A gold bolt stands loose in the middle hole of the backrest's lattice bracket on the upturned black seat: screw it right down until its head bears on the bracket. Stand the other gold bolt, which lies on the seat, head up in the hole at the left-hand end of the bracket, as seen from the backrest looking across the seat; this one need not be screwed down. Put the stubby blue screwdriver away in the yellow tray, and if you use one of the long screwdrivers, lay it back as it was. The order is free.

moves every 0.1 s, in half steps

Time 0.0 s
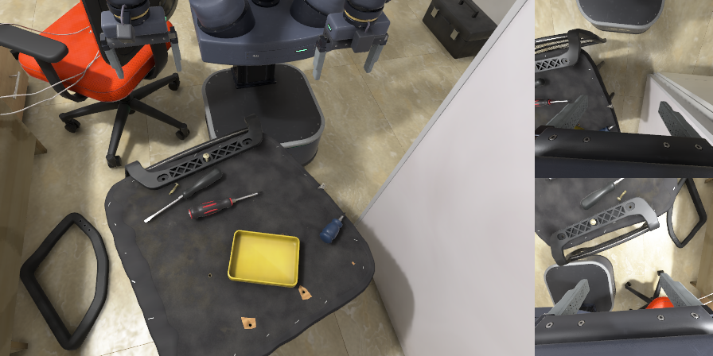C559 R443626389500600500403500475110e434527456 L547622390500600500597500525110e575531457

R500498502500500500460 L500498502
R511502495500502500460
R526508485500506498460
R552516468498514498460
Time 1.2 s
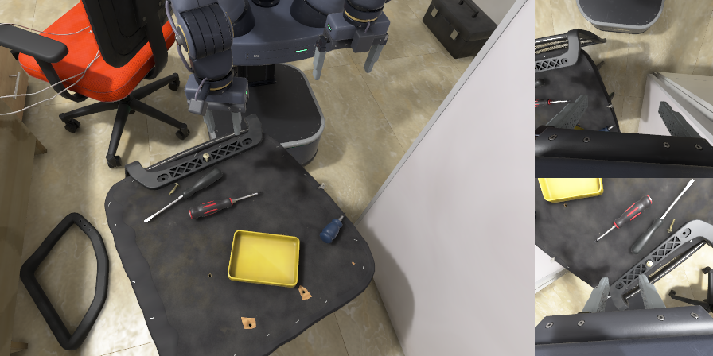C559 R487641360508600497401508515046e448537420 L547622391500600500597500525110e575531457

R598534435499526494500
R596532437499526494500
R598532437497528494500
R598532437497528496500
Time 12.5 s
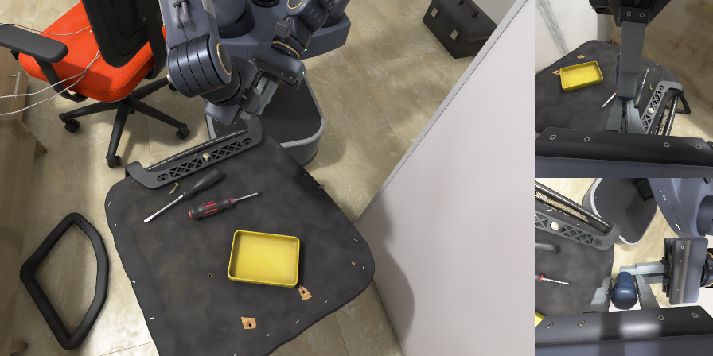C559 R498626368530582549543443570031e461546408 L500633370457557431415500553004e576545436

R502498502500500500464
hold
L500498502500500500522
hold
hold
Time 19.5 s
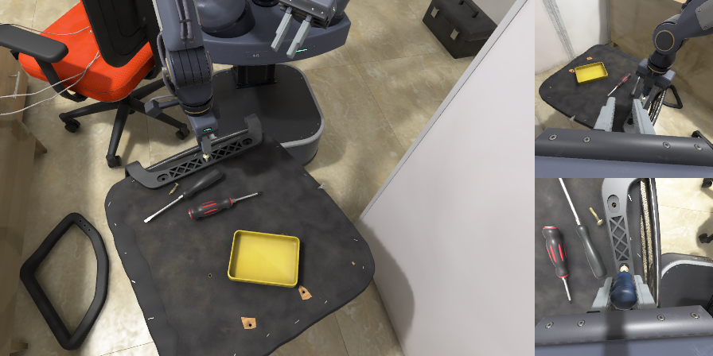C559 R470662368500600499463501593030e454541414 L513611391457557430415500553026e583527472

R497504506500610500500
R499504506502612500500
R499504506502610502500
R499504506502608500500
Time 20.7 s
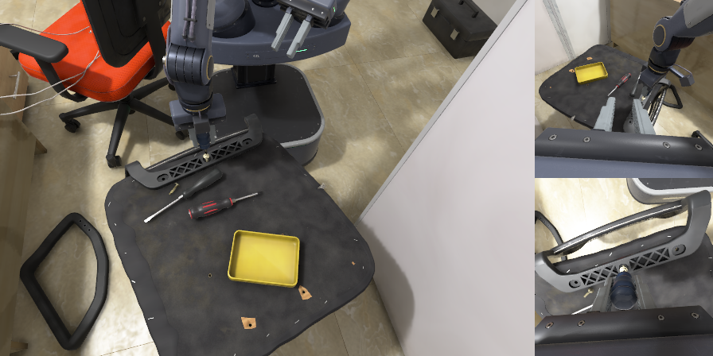C559 R470661369500600500593500538030e478540417 L513611391457557430415500553026e583527473

R498498500500390500500
R498498500500386500500
R500498500498386500500
R500498500500386500500
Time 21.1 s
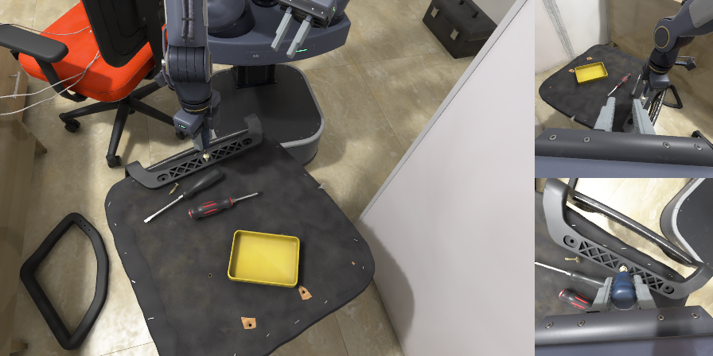C559 R470661369500600500536501593030e469539416 L513611391457557431415500553026e583527473

R500498500500384500500
R500498500500384500500
R500498500500388500500
R502498502500388500500
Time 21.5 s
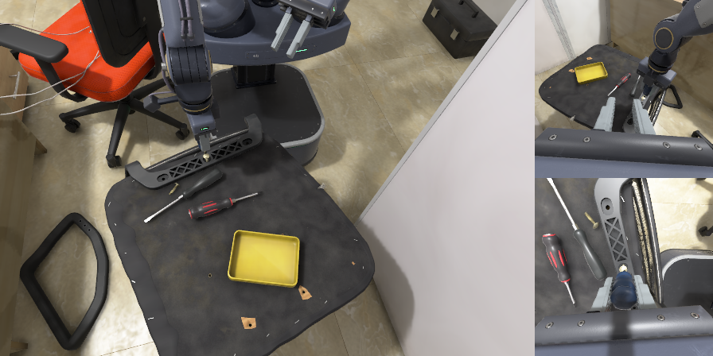C559 R470661369500600500454500589030e460540415 L513611391457557431415500553026e583527473

R502498500500386500500
R500498500500386500500e456510495
R500500500500384500500
R500500502500386500500
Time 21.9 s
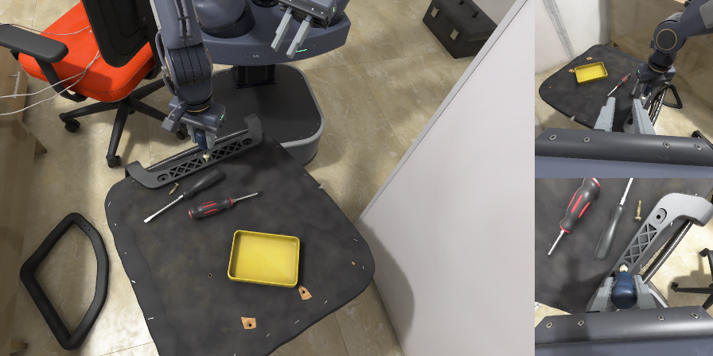C559 R470661369500600500403500525030e451541414 L513611391457557431415500553026e583528473

R502498502500386500500
R502498502500386500500
R502498502500386502500
R502498502500386502500
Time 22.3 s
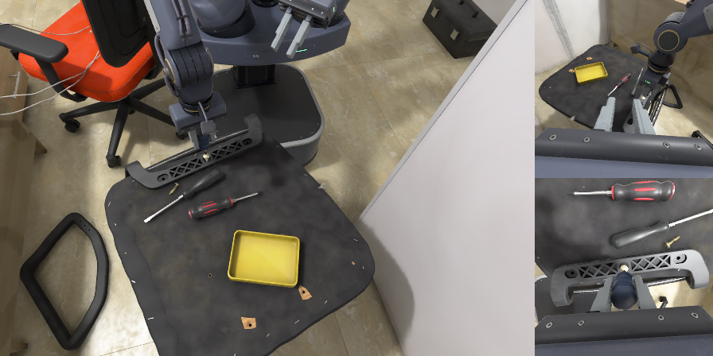C559 R470661369500600500417500445030e444543414 L513611391457557431415500553026e583528473

R502498502500384500500
R500498502500386500500
R500498502500386500500
R502498502500388500500
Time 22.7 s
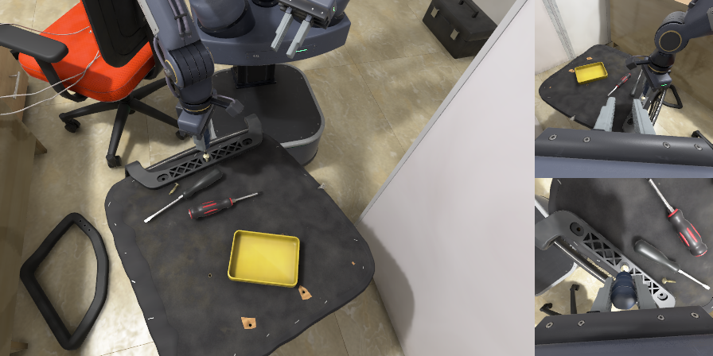C559 R470661369500600500475500403030e438546413 L513611391457557431415500553026e583528473

R500500502500386500500
R500500502500388500500
R500498502500384500500
R500498502500384500500e468520496
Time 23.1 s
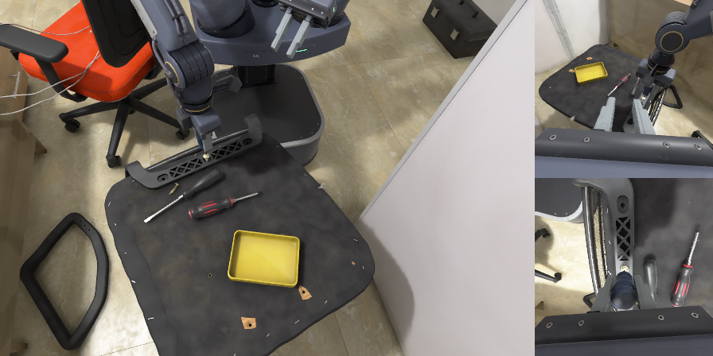C559 R470661369500600500564500423030e433549413 L513611391457557431415500553026e583528473

R500498502498388500500
R500498502498386500500
R500498502500384500500
R500500502500392500500e468528494
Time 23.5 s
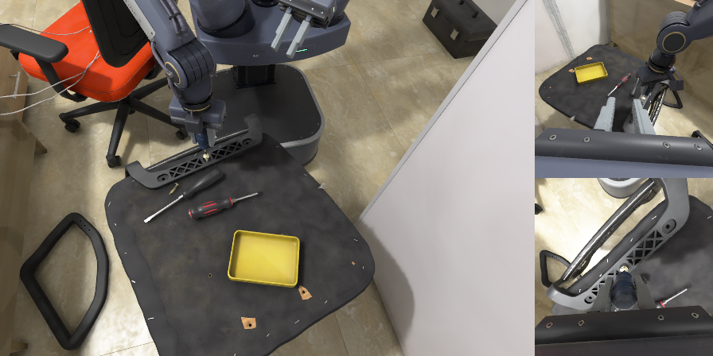C559 R470661369500600500600500495030e427553412 L513611391457557431415500553026e583527473

R500506502500430500500
R500510502
R502508502500496500500
hold
hold
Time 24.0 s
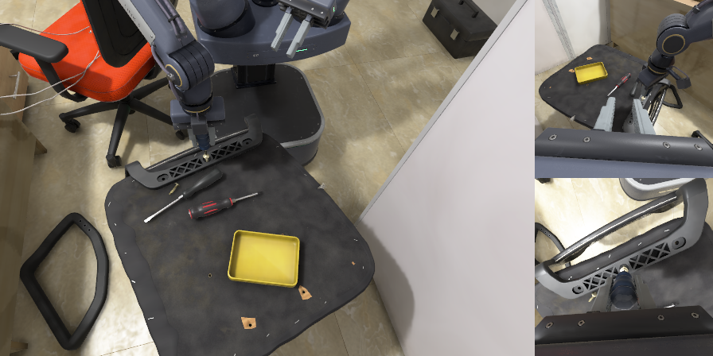C559 R470662369500600500599500516030e424556411 L513611391457557431415500553026e583527472

R502504502500548500500
R502504502500594500500
R502504500500616500500
R502504500500618500500
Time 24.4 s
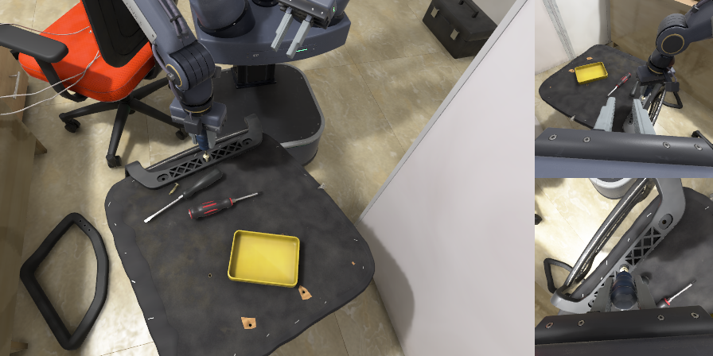C559 R470662369500600500594500465030e427553411 L513611391457557430415500553026e583527472

R500504500498618500500e522488499
R500504500498616500500
R500504500500616500500
R500504500500616500500
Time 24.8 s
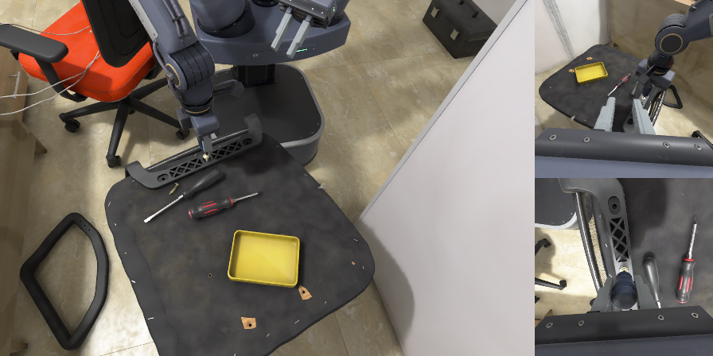C559 R470662369500600500537500407030e432550412 L513611391457557430415500553026e583527472

R500504502500620500500
R498504502500616500500
R498504502500618500500
R498504502502618500500
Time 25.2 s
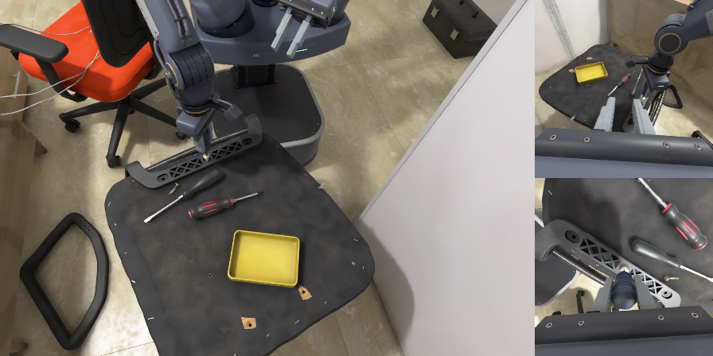C559 R470662368501600499454500411030e438546412 L513611391457557430415500553026e583527472

R498504502502616500500
R498504504502620500500
R498504504502618500500
R500504504502618500500
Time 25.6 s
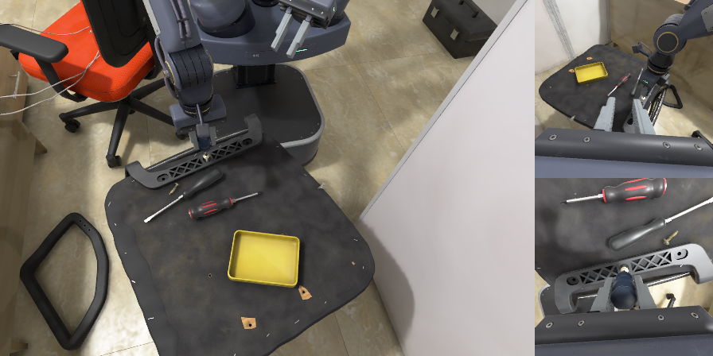C559 R470662368501600499403500474030e445544413 L513611391457557430415500553026e583527472

R500504504502618500500e532494498
R499504506502618500500
R499504506502618500500
R499504506502618500500
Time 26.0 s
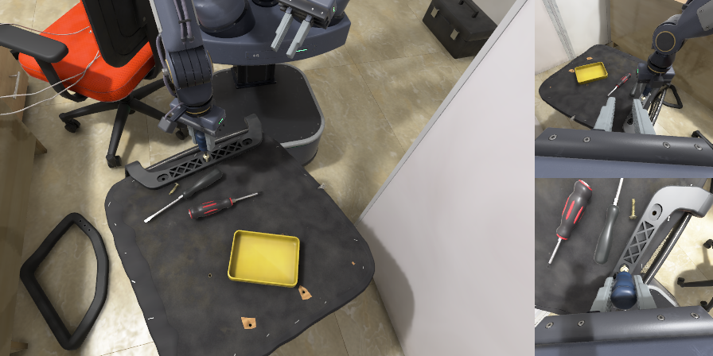C559 R470662368500600499416500554030e452542414 L513611391457557431415500553026e583527472

R500504504500618500500
R500504504500616500500
R500504504502616500500
R499504506502618500500
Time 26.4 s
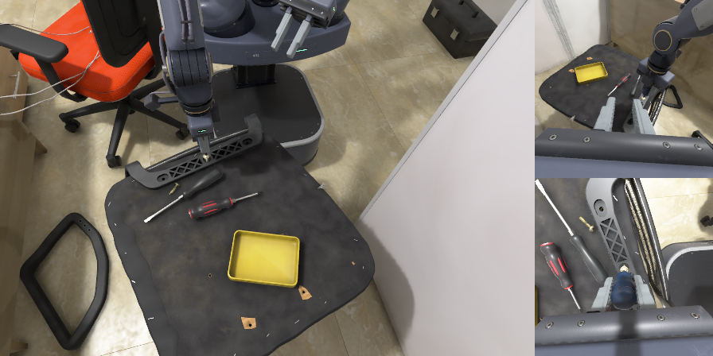C559 R470662368500600500484500599030e461540414 L513611391457557430415500553026e583527472

R499504506500618500500e538500501
R501504506500618500500
R502504504500618498500
R502504504502616500500
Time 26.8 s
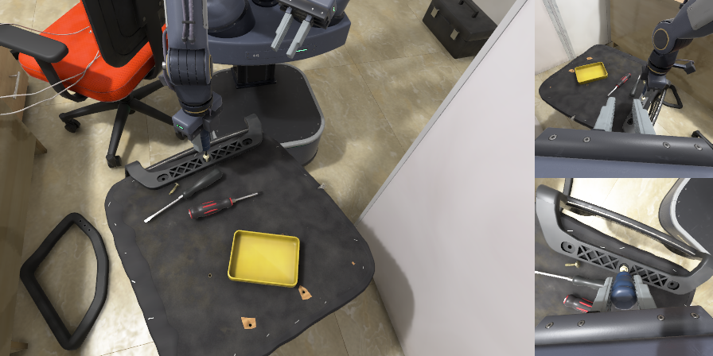C559 R470662369500600499563501577030e469540415 L513611391457557431415500553026e583527472

R502504504502616500500
R502504504500608500500e560512501
R500498504500570500500e550508504
R500492504502522500500e534504506
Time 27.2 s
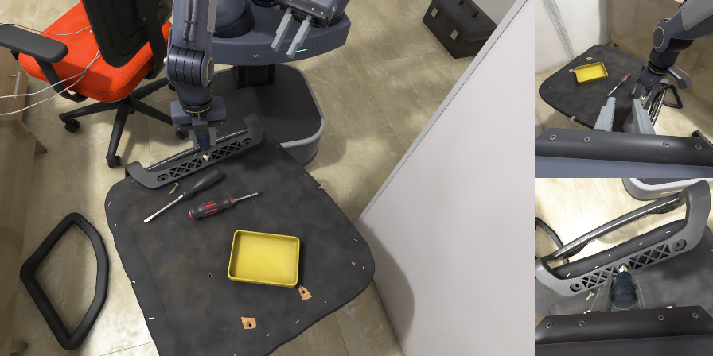C559 R470662369500600500598500518030e480541416 L513611391457557431415500553026e583527473

R500490500500460500500e502498504
R500494500500412500500
R498496500500392500500
R498498500500388500500
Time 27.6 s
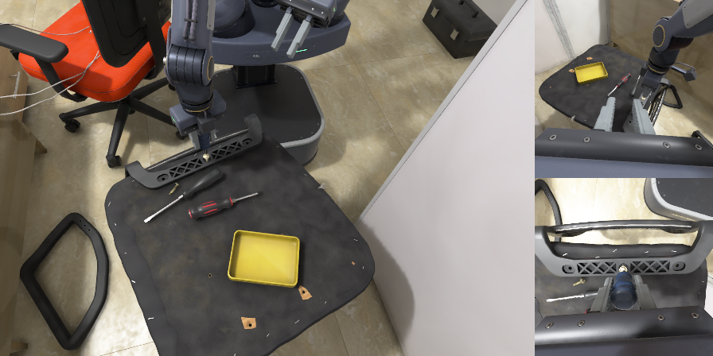C559 R470661369500600500577500564030e476540416 L513611391457557431415500553026e583528473

R500498500500388500500
R500498502500386500500
R500498500500384498500
R500498500500384498500
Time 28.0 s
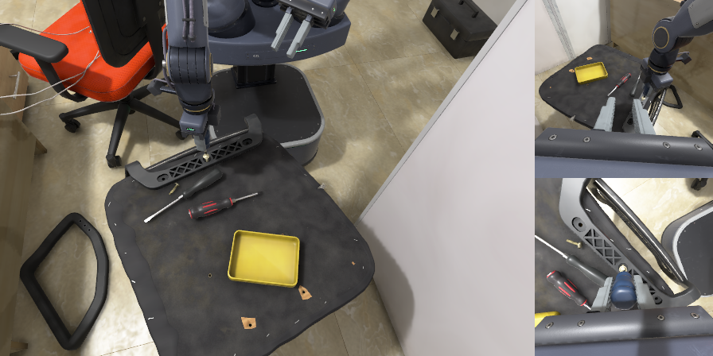C559 R470661369500600500504500600030e467539416 L513611391457557430415500553026e583528473

R500498500500386500500
R500498500500386500500
R502498500500386500500
R502498500500384500500
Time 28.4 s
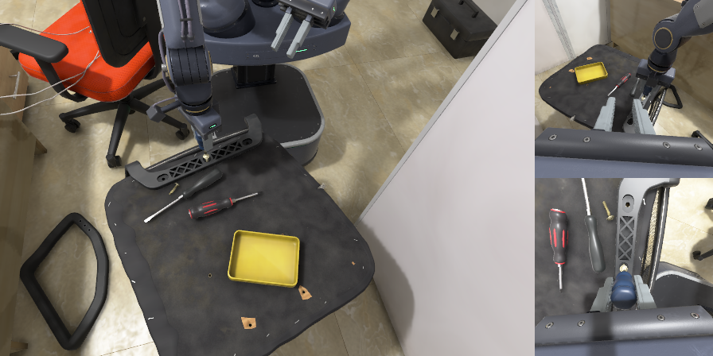C559 R470661369500600500429500570030e458540415 L513611391457557431415500553026e583528473

R500498502500386500500
R500498502500386500500
R502500502500386500500
R502500502500386500500
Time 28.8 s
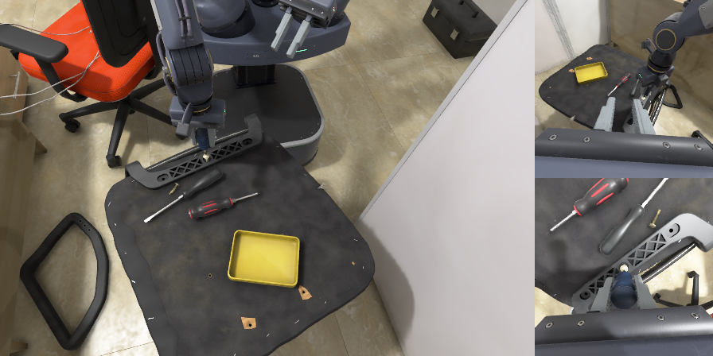C559 R470661369500600500400500494030e451542414 L513611391457557431415500553026e583528473

R502498502500386500500
R500498502500386500500
R500498502500386500500
R500498502500384500500
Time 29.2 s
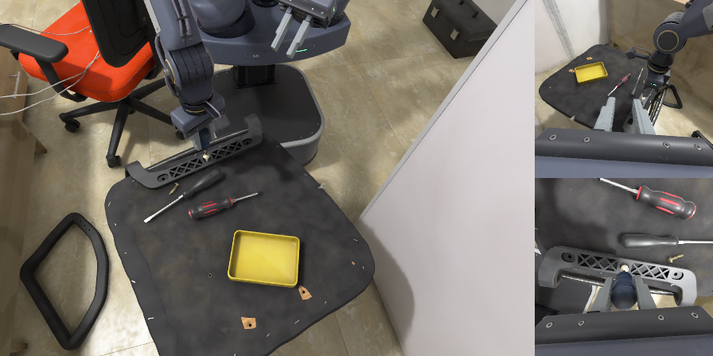C559 R470661369500600500438500421030e444544414 L513611391457557431415500553026e583528473

R502498502500386500500
R502498502500388500500
R500498502500388500500
R500500502498386500500e466518496
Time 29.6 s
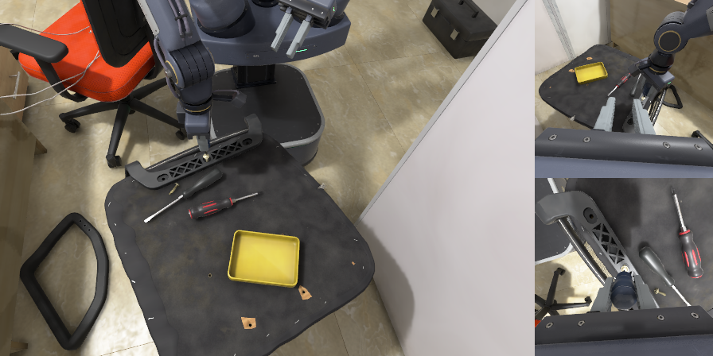C559 R470661369500600500517500401030e438546413 L513611391457557431415500553026e583528473

R500500502500386500500
R500498502500388500500
R500498502500386500500
R500498502500386500500
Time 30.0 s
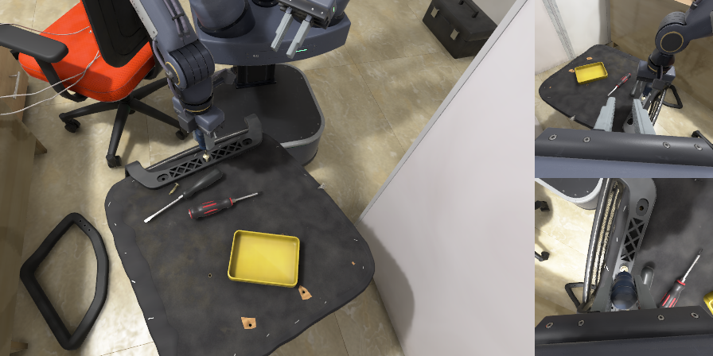C559 R470661369500600500584500446030e431550412 L513611391457557431415500553026e583527473

R500498502500384500500
R500500502500394500500e466526496
R500506502500432500500
R500510502500474500500
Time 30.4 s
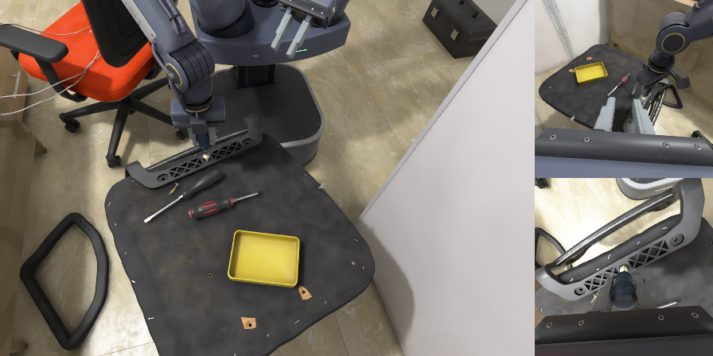C559 R470662369500600500599500514030e425555411 L513611391457558431415500553026e583527473

R502508502
hold
hold
R502504502500548498500
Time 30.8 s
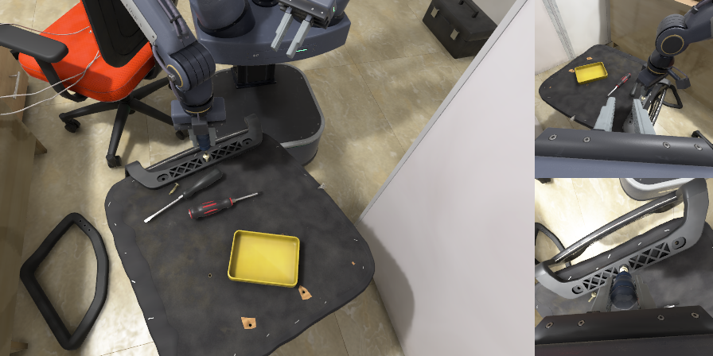C559 R470662369499600500599501516030e426555411 L513611391457557431415500553026e583527472

R502504502500594498500
R502504502500614500500
R502504502500618500500
R500504502500618500500
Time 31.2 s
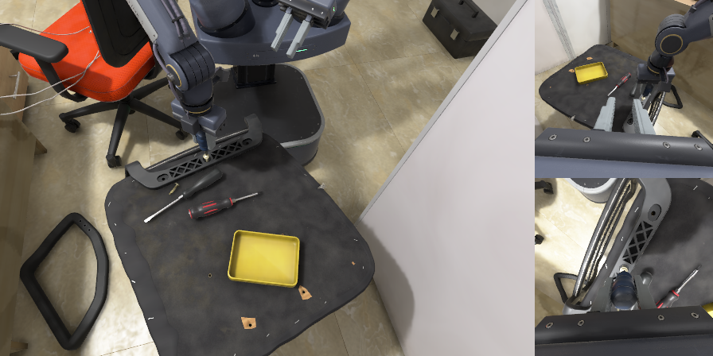C559 R470662369500600500584500445030e430551412 L513611391457557430415500553026e583528472

R500504502500616500500
R500504502500620500500
R500504502500618500500
R500504502500618500500
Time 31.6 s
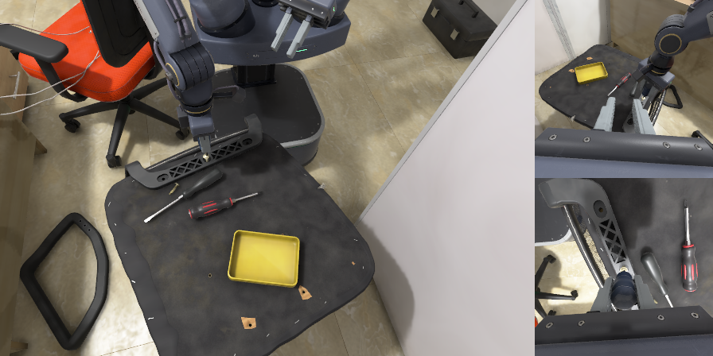C559 R470662369500600499516499401030e436548412 L513611391457557430415500553026e583527473

R500504502502618500500
R500504502502618500500e527492497
R500504504502618500500
R500504504500620500500
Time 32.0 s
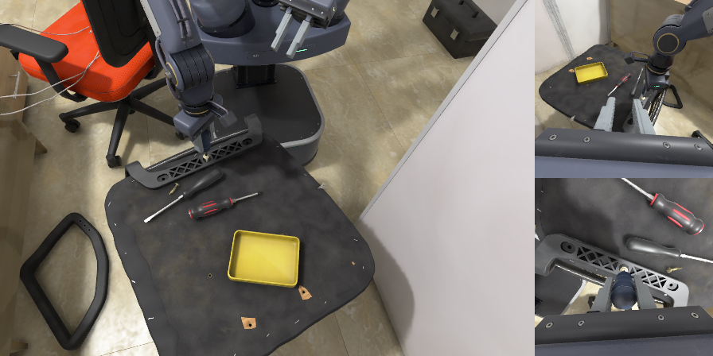C559 R470662368500600499438499422030e442545413 L513611391457557431415500553026e583527473

R500504504502618500500
R500504504502616498500
R498504504500618498500
R500504504500616500500
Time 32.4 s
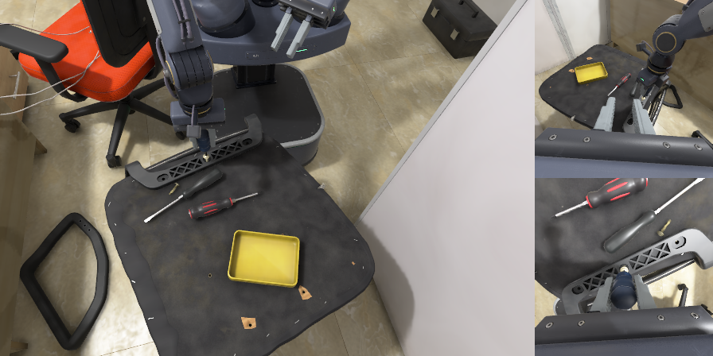C559 R470662368500600499400500494030e449543413 L513611391457557430415500553026e583527473

R500504504502618500500
R500504504502618500500
R499504506500618498500
R499504506500616498500
